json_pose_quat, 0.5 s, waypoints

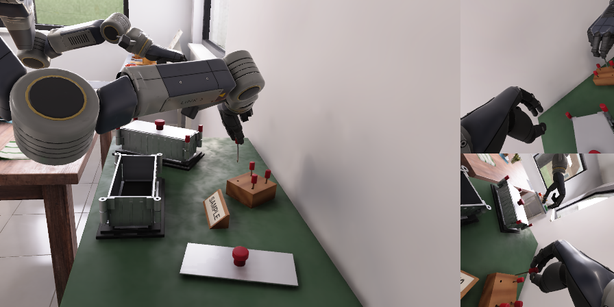R 620 -22 154, 39 24 -89, -15 97 20, 5, tips 15 37 124, 24 58 125, 6 57 125, -10 42 56, -22 42 51. L 509 270 204, 39 -5 -92, -92 11 -39, 20, tips 15 -29 125, 24 -64 126, 7 -64 126, -10 -40 66, -21 -39 60. Base. Camera 421 -765 426, 22 90 -38, 98 -20 8
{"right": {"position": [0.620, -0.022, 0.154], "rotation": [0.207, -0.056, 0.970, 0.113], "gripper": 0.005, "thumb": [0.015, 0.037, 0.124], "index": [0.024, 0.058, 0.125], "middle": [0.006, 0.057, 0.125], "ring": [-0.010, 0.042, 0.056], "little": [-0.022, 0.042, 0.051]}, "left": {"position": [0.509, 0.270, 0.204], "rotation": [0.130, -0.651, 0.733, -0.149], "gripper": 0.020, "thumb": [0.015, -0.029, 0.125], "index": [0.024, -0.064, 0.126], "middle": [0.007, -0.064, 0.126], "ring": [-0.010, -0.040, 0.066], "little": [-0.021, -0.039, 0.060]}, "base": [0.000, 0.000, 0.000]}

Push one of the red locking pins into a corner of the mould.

{"right": {"position": [0.473, 0.032, 0.191], "rotation": [0.180, -0.048, 0.977, 0.106], "gripper": 0.000, "thumb": [0.017, 0.049, 0.120], "index": [0.022, 0.050, 0.123], "middle": [0.005, 0.053, 0.123], "ring": [-0.011, 0.042, 0.056]}, "left": {"position": [0.508, 0.270, 0.204], "index": [0.024, -0.065, 0.126], "middle": [0.007, -0.064, 0.125]}}
